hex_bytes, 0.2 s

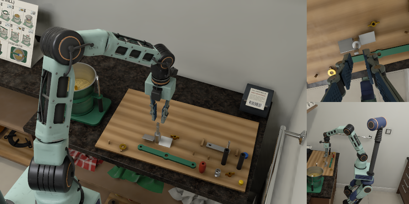R 46 1034 955, 0 100 -1, 94 -1 -35, 24. Base. Camera 2013, 2 71 71, 100 -2 0

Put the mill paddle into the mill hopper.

8077E48A780981B7E4D37800800800
